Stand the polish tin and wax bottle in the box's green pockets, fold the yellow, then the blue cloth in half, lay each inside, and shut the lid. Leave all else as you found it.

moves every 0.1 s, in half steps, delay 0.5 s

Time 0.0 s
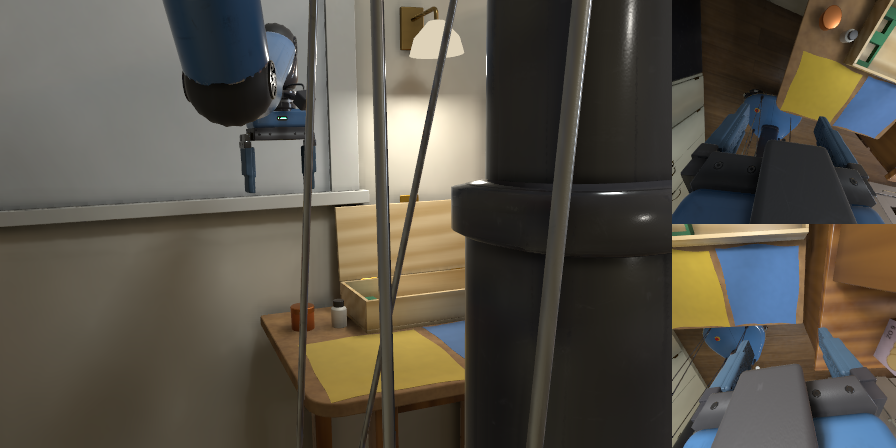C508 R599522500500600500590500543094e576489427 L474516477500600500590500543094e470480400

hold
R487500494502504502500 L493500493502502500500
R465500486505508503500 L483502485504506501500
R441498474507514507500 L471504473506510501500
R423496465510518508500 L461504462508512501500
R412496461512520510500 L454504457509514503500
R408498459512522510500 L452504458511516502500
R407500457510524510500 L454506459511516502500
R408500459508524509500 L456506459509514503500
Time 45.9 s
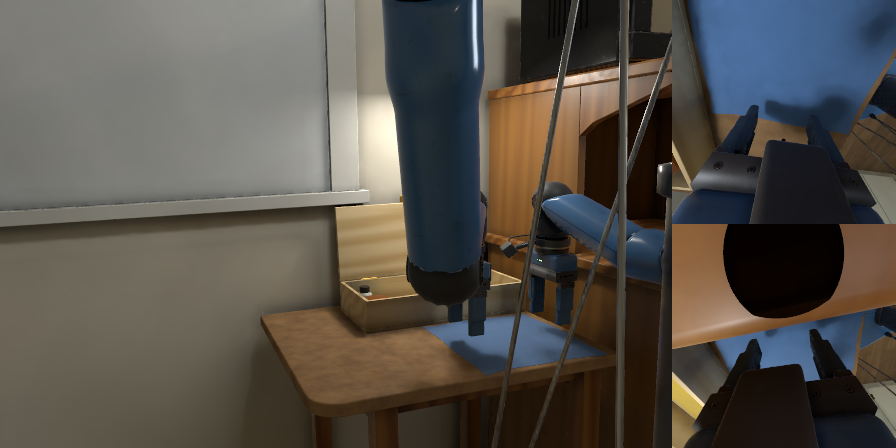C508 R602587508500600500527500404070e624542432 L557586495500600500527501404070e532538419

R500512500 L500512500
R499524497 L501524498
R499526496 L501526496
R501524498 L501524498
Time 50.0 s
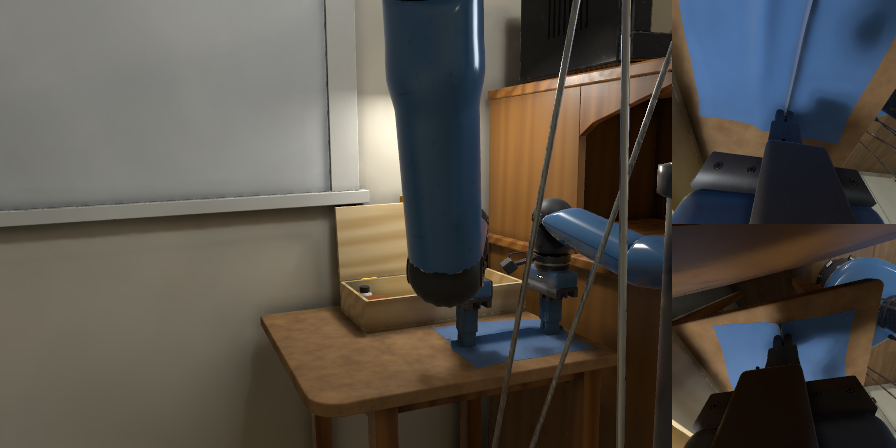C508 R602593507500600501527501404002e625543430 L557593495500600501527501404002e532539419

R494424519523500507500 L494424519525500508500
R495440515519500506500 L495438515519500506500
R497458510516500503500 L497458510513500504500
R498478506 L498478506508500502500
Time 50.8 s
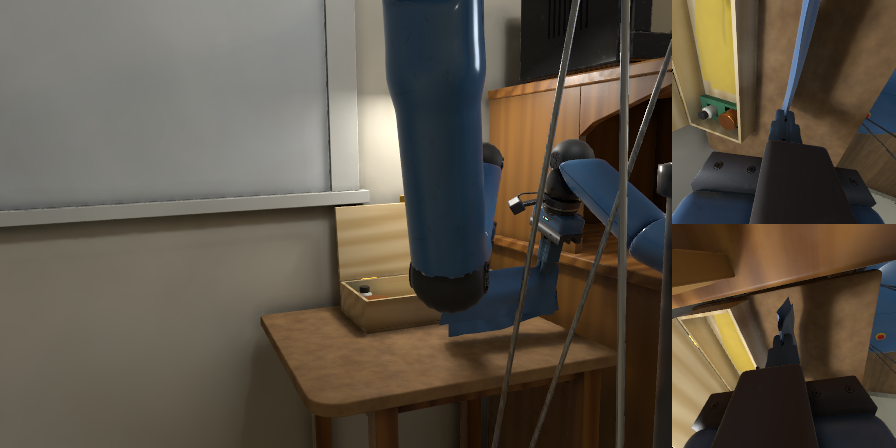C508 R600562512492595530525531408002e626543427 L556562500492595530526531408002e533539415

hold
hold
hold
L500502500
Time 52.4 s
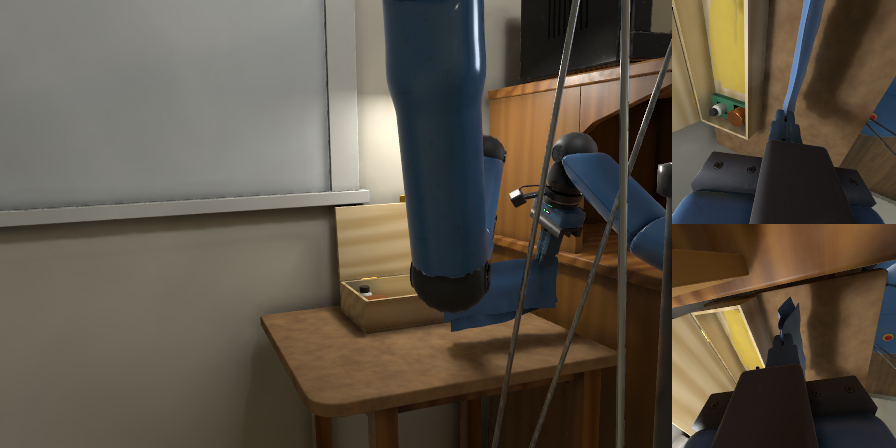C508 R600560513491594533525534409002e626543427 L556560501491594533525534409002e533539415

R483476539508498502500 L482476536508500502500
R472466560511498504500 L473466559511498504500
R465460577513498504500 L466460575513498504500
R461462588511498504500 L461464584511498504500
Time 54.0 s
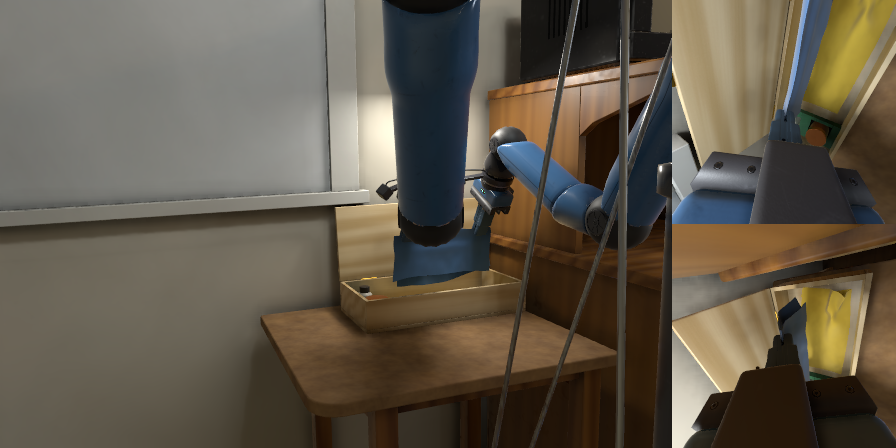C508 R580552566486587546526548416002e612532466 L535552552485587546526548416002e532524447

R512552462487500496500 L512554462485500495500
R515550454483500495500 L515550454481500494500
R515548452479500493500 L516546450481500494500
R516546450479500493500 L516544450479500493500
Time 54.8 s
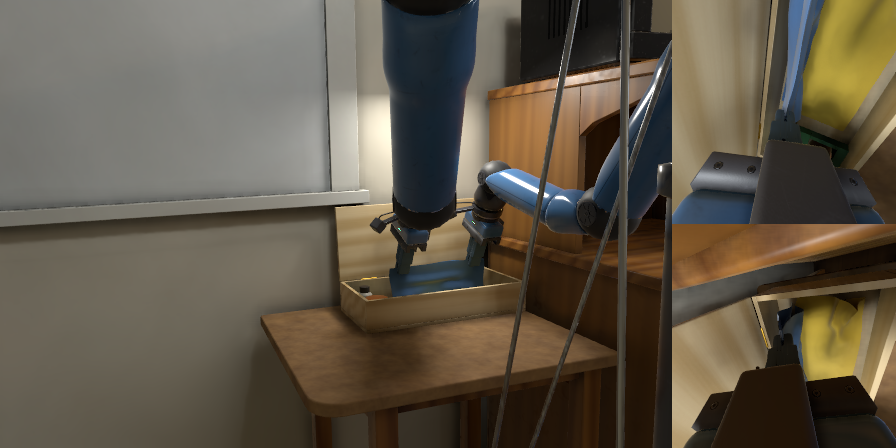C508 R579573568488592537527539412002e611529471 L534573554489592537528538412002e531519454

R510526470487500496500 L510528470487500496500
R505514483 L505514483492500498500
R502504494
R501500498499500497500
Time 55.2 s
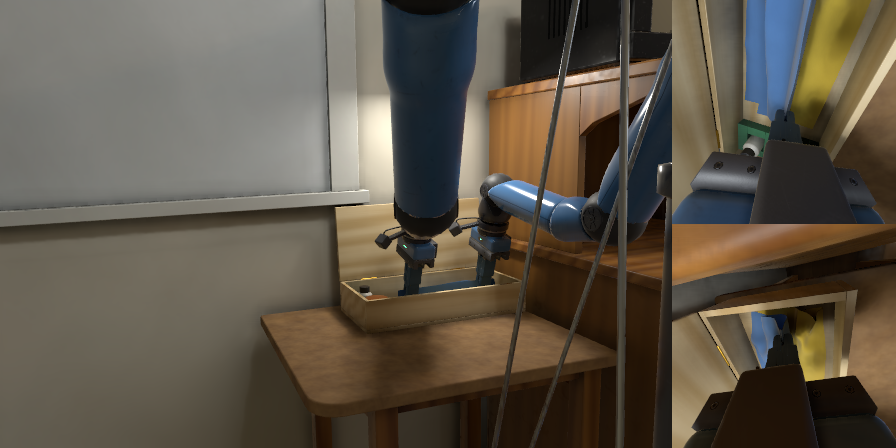C508 R583583557493597521529523407002e612530469 L538583543493597522529523407002e531521451

hold
R500498500500500500500
R500498500500500500522 L500500500500500500522
R500500500500500500500
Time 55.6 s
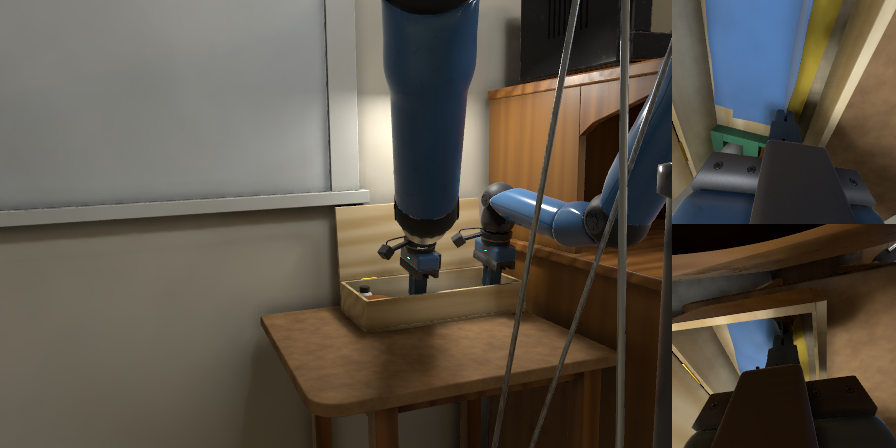C508 R584588551495599514530515406002e612531467 L540588537496599514529514406002e531522451

hold
hold
hold
hold
R500494500 L500494500
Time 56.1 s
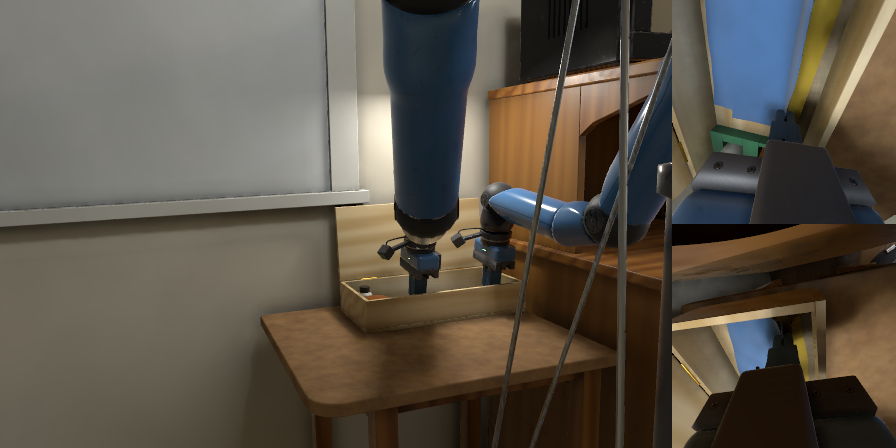C508 R584588551496599513530514406002e612531467 L540588537496599514529514405002e531522451

R501474498502500501500 L501474498
R501450498 L499450496502500501500
R499424496504498501500 L498426493504500501500
R497406497506494500500 L495416488506500502500
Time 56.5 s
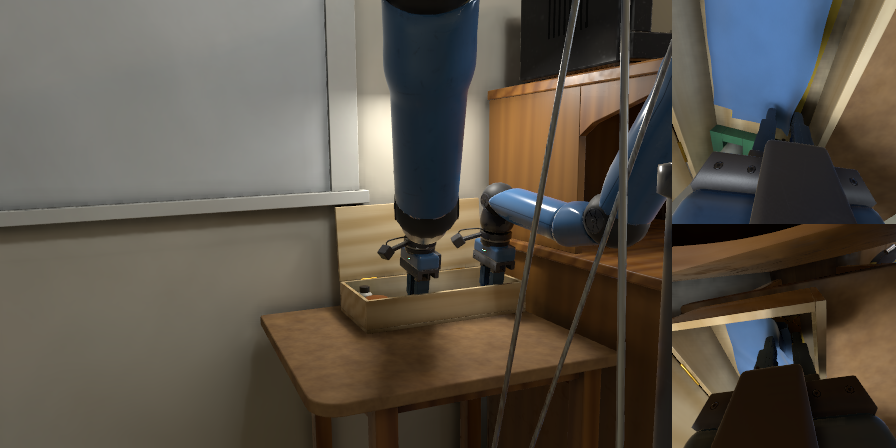C508 R584588551496599513530514406024e612531467 L540588537496599514529514405024e531522451

R492416499509482497500 L487436475
R485432501512470495500 L476466463502500501500
R480444502513466493500 L469484459
R480448504513466493500 L469488459
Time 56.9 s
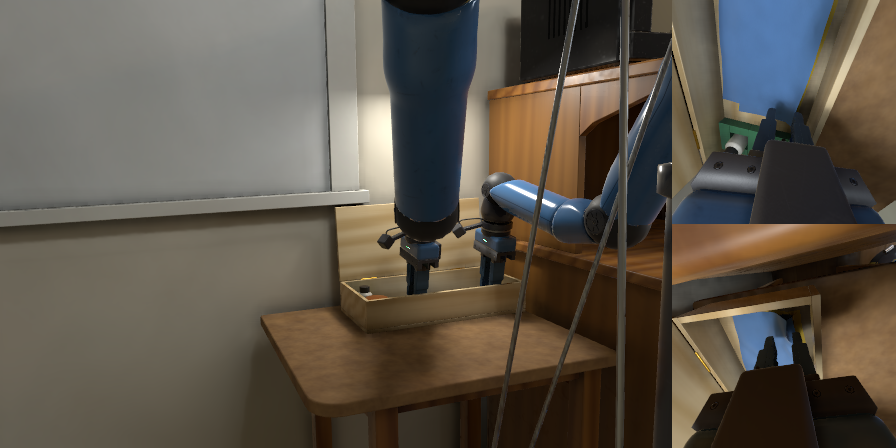C508 R584580551496599515530515406024e612531467 L540580537496599515529515406024e531523449

R482450505513466493500 L471490459501500503500
R482450503513468493500 L471490459
R480452504513468493500 L471490459
R479454506511466493540 L473490460502500501540
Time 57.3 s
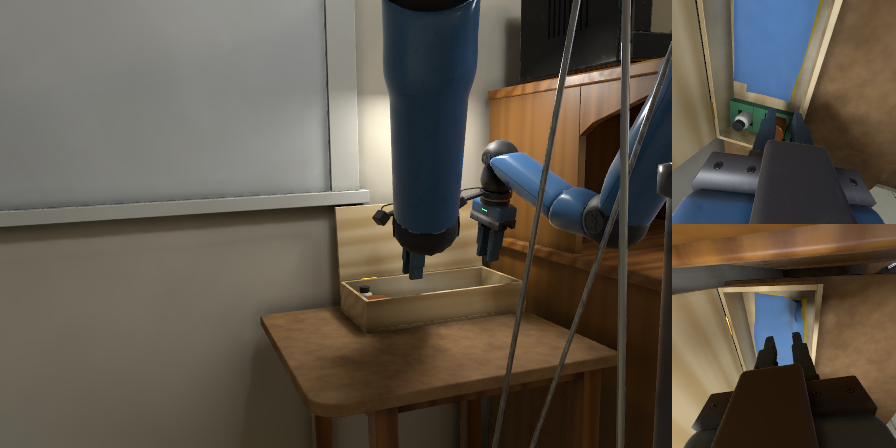C508 R582563551495597522545522414024e611531467 L536568531495598518529518406024e530527444

R474456509511466493540 L474492462502500501540
R472460510513468492540 L475494465500500500540
R471466512514468490540 L479494466500500500540
R468468515514468490540 L481496467502500501537
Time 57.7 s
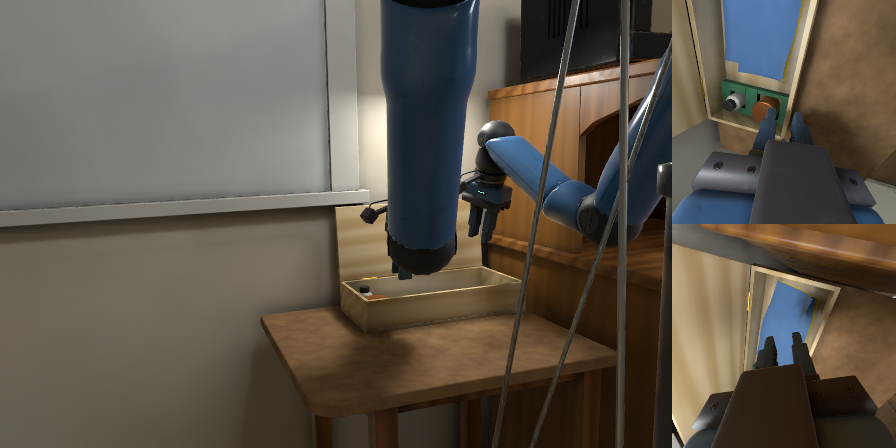C508 R578551552493595530567527431024e609531467 L529566522494598519529520406024e527532436

R465472518514470488532 L482498469
R464476522512470487500 L484498472
R462480521512468487500 L485500474
R461482523514468488500 L487500475502500501500
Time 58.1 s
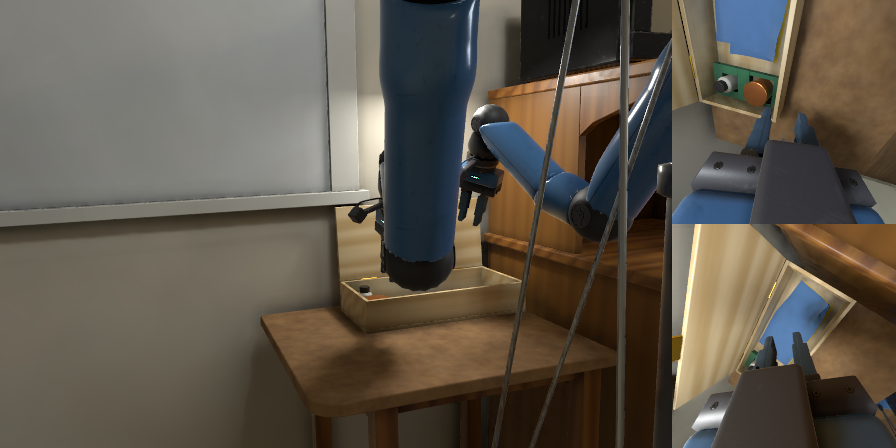C508 R572542554490592537584527453033e607529469 L523564513494598520529521407042e525536428

R459480523514470488500 L488500473
R459478523515470486500 L486500472
R459480523515470486500 L486500472
R460482521514470488500 L488500473501500503500
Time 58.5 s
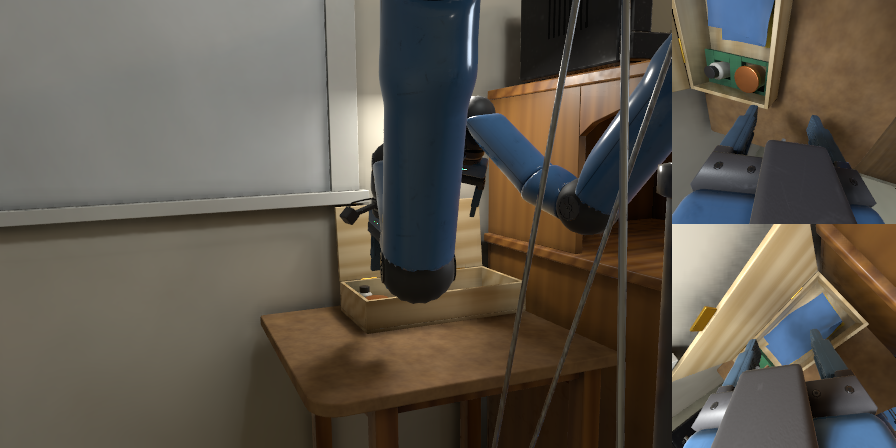C508 R564536558489589543595522478072e602526472 L520563507494598521529522407072e523538422

R462480521514470490500 L487500475
R464482520512472489500 L488500477
R472486514509480490500 L491498482
R482490509506486494500 L493500487
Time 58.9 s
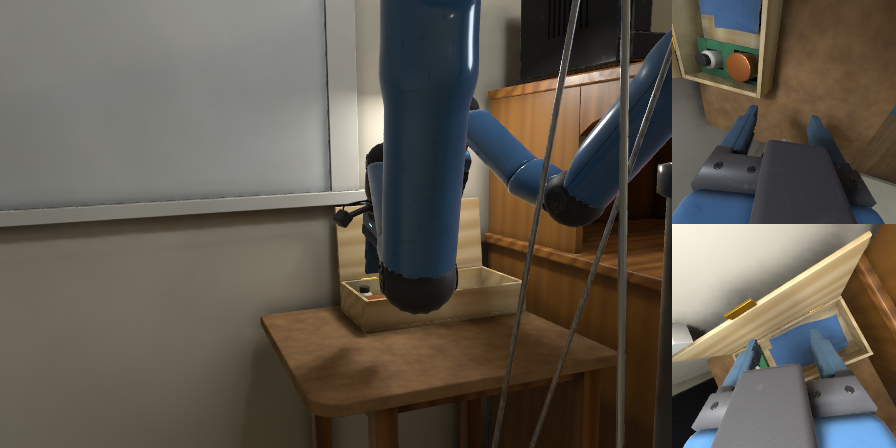C508 R555532564487585550599513503072e598523474 L517563501494597522529523407072e523540416

R490494505 L498500493
R497498501502498501500
hold
hold
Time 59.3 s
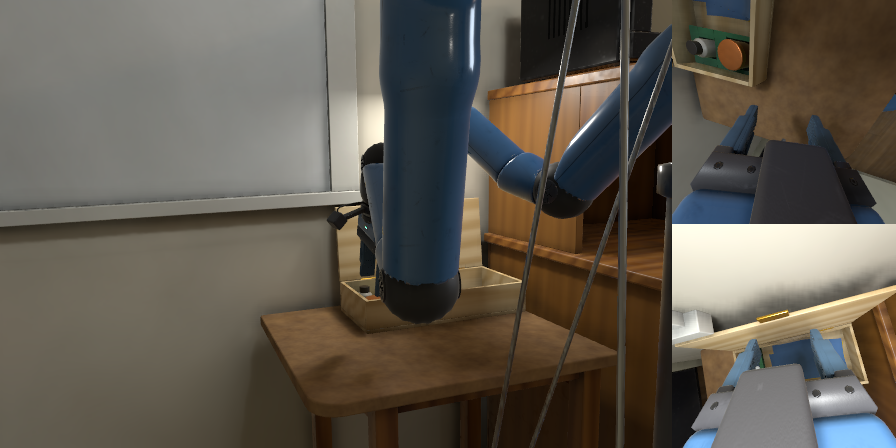C508 R546528568483582555597502525072e594519477 L514563496493597523529524407072e522541411

R496502511
R492506525
R490510530
R490512530
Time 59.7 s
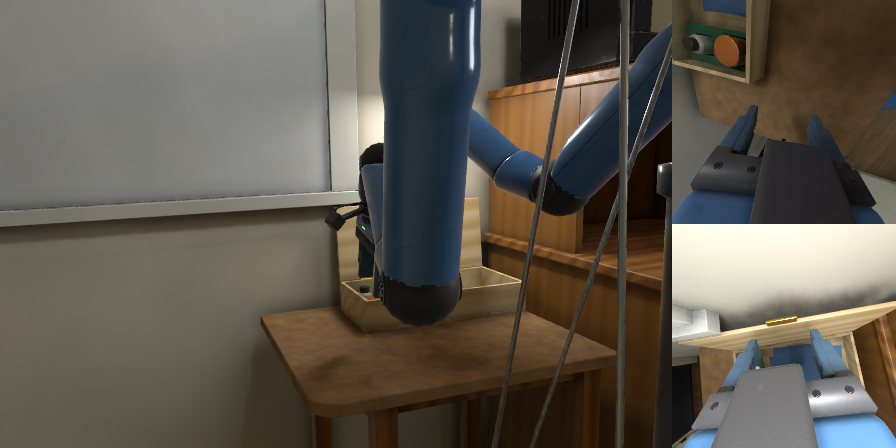C508 R545527569482581556595500530072e593518477 L513563494493597522529524407072e522541409

R492510527
R496508520
R497504510
hold
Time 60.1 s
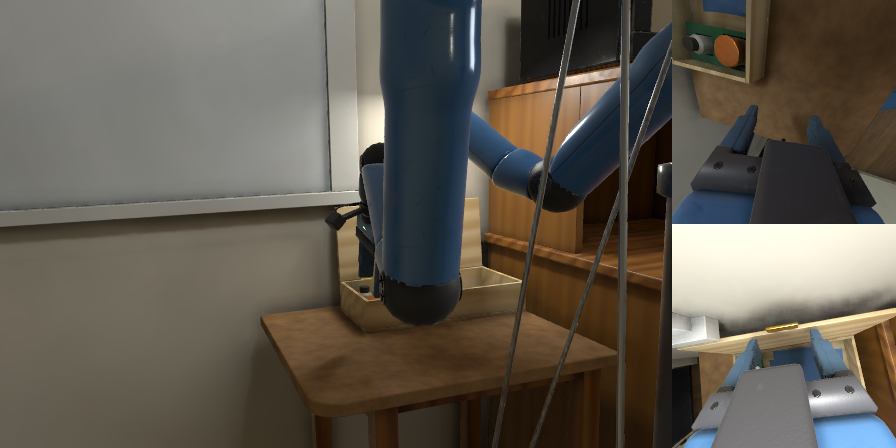C508 R544528573482581556595500530072e592517479 L513563494493597522529524407072e522541409

hold
R501498498500500500460
R500498500500500500460
R500500500500500500460
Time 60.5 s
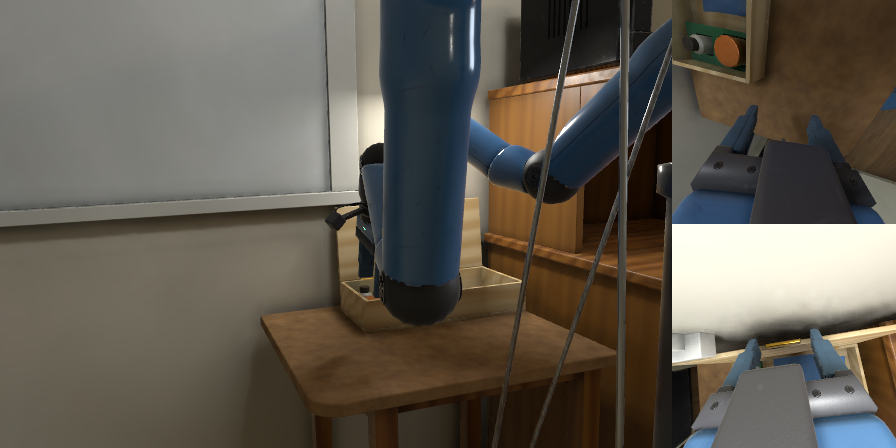C508 R542531578482581556595500530072e591514482 L513563494493597522529524407072e522541409

hold
R501500498500500500460
R502500501500500500490
R502500501500500500490
R502500501500500500490
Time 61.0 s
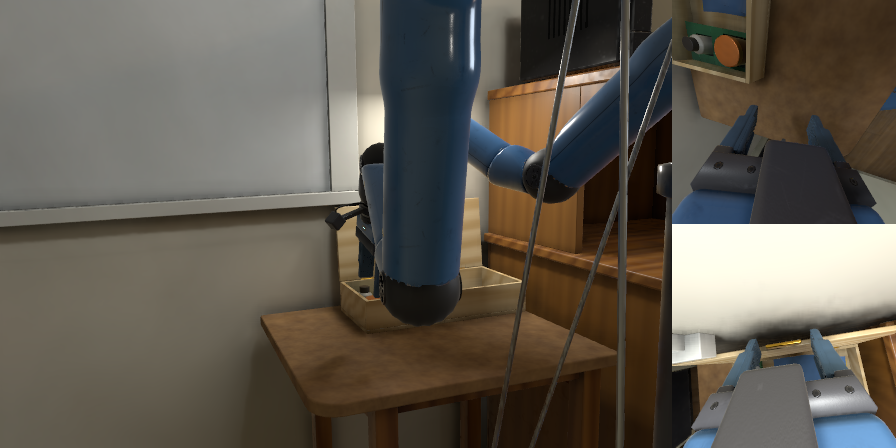C508 R542531578482581556595500530065e591513482 L513563494493597522529524407072e522541409

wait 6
R509498478504500501500
R518498451510500503500
R525504428511500504500 L501498498502500501500
R530512413511500504500
R531524409513502504500
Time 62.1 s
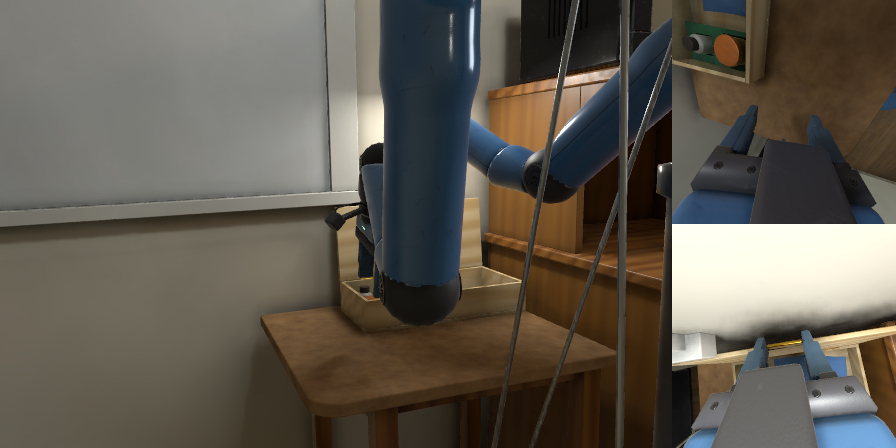C508 R542531578482581556595500530050e591513482 L513563494493597522529524407072e522541409

R530534413515502505500
R528544419513500504500
R526554424513500504500
R525564428515500505500
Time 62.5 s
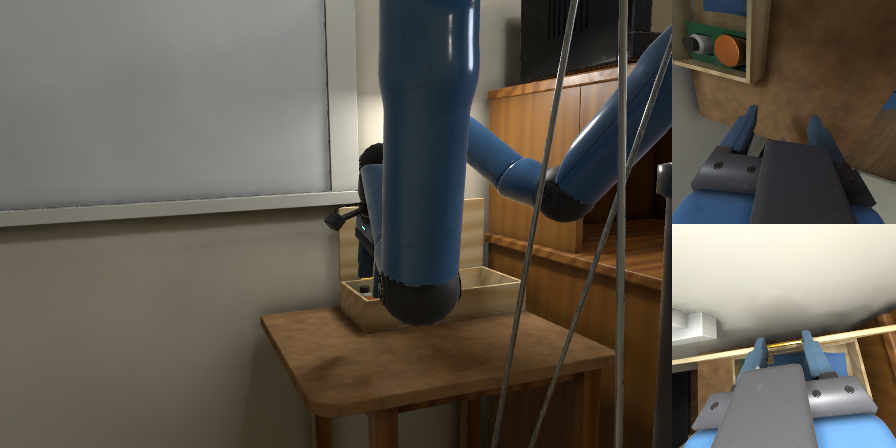C508 R544531569480576562595500530050e595523473 L513564494493597523529524407072e522541409

R522572436515500505500
R519580445515500505500
R517584453515500505500
R513582464515500505500
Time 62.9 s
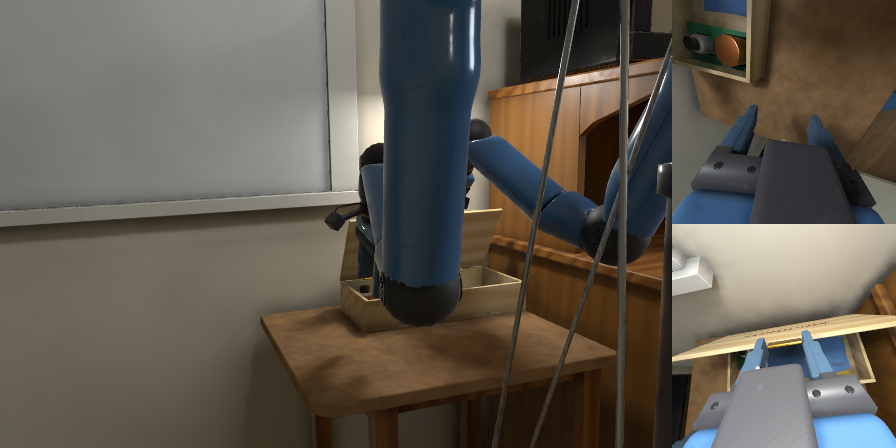C508 R551537549477567571595500530050e606536452 L513563494493597523529524407072e522541409

R510572476513500504500
R507556485510500503500
R503542490506500502500
R502536494504500501500
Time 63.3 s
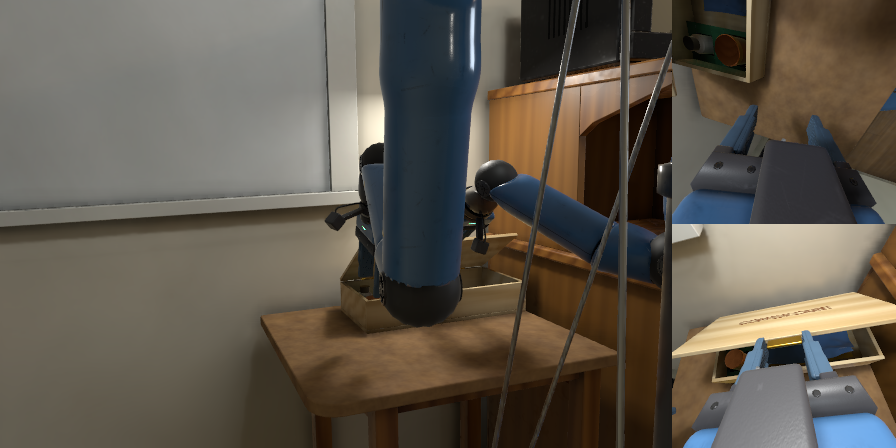C508 R555552535475556579595500530050e621542431 L513563494493597523529524407072e522541409

R501534496504500501500
R501532496504500501500
R501528498504500501500
R501516498502500501500
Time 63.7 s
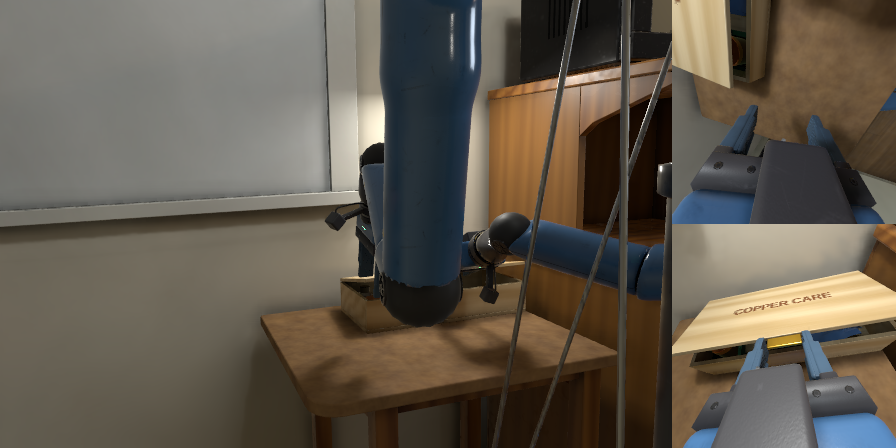C508 R557567529473547584595500530050e629543422 L513563494493597523529524407072e522541409

hold
hold
R501504498498500499522
hold
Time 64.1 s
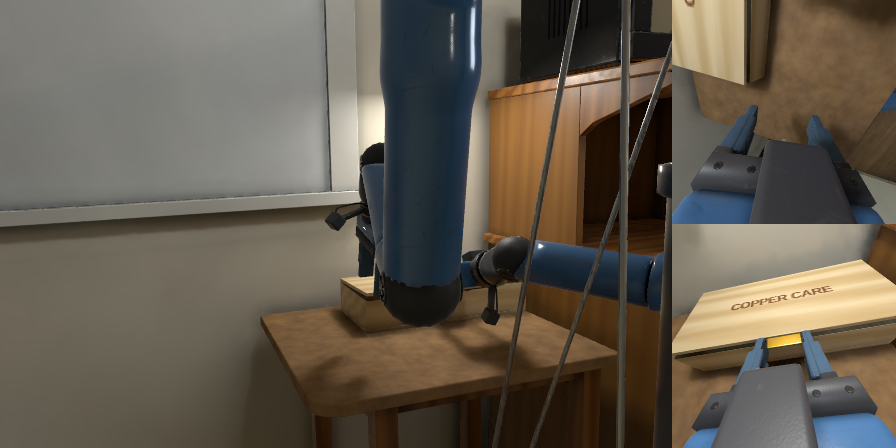C508 R558575528473543586595500530050e630543421 L513563494493597523529524407072e522541409

hold
hold
hold
hold
R501498498
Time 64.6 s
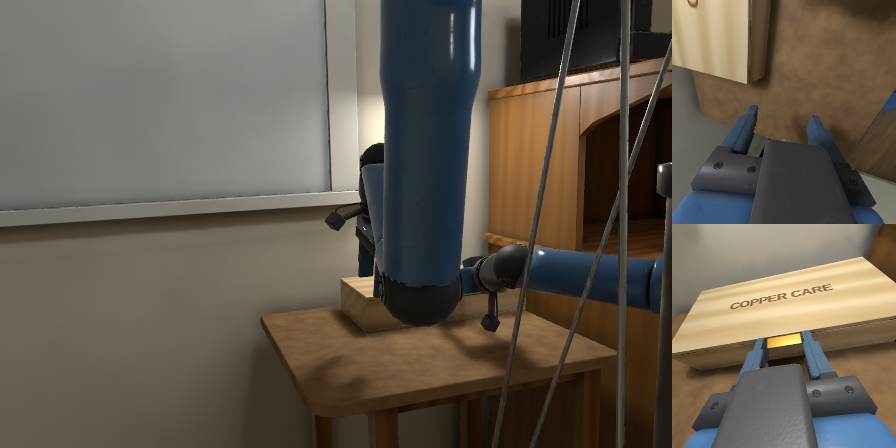C508 R558576528473542587595500530050e631543421 L513563494493597523529524407072e522541409

R504490489
R508478475
R513466460
R518460451
R516458450
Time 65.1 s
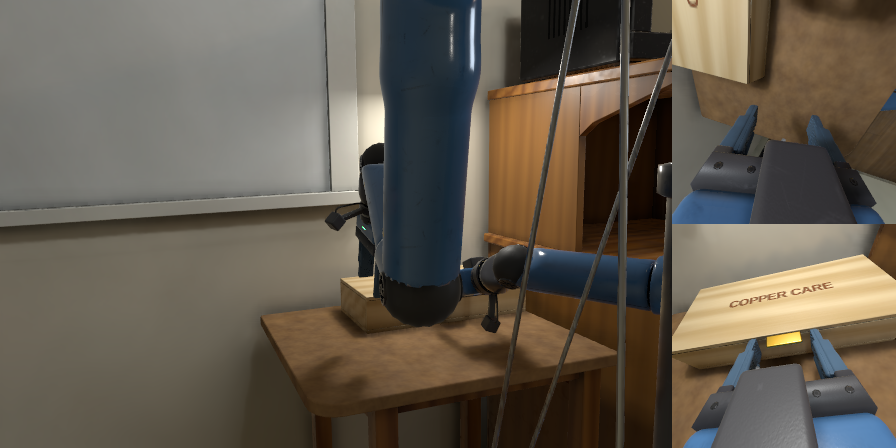C508 R558577527473542586595500530072e631543421 L513563494493597523529524407072e522541409

R515460454
R511470466
R507482479
R503492490
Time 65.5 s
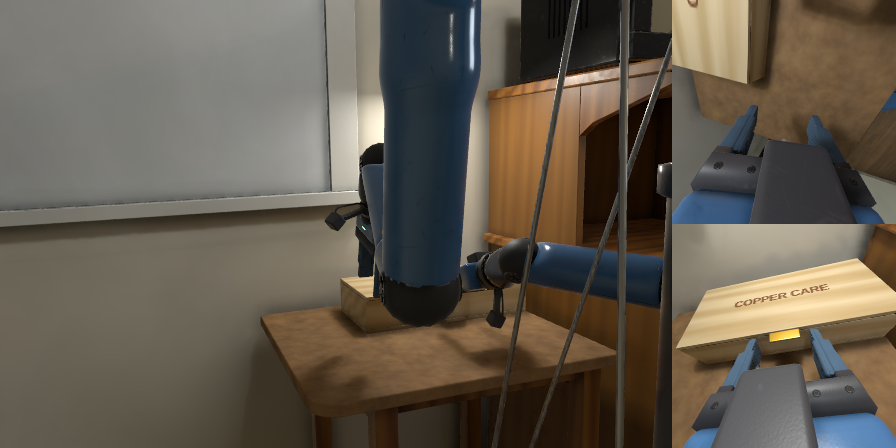C508 R559572522473542586595500530072e635542418 L513563494493597523529524407072e522541409

R501496498
hold
hold
R500500500
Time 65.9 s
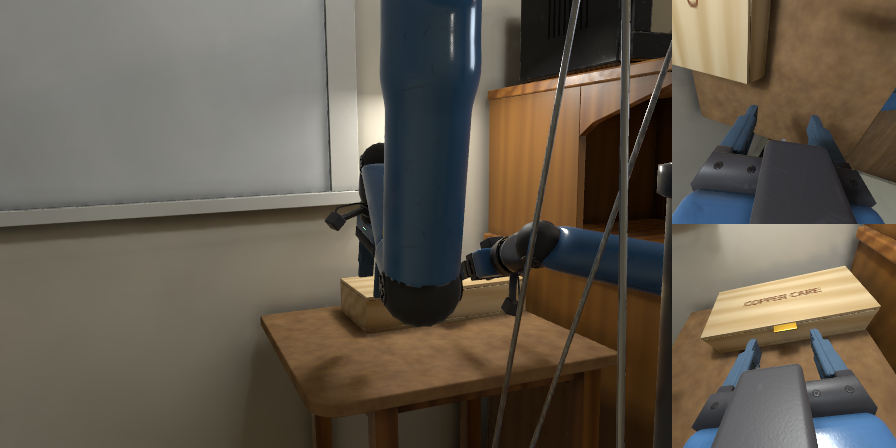C508 R563564512473542586595500530072e642540413 L513563494493597523529524407072e522541409

hold
hold
hold
hold
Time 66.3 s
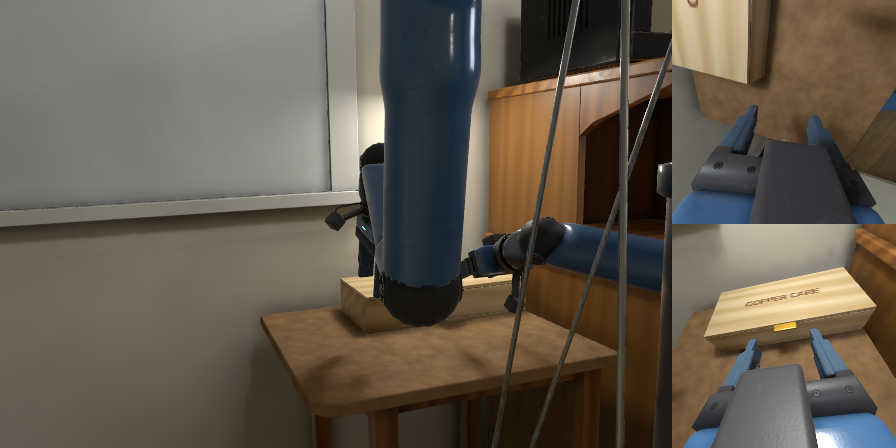C508 R563563511473542586595500530072e643540413 L513563494493597523529524407072e522541409

hold
hold
hold
hold
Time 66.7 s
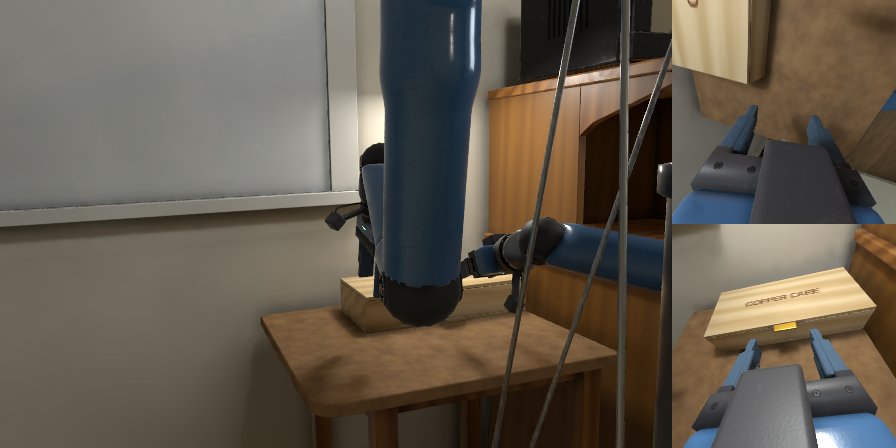C508 R563563511473542586595500530072e643540413 L513563494493597523529524407072e522541409

hold
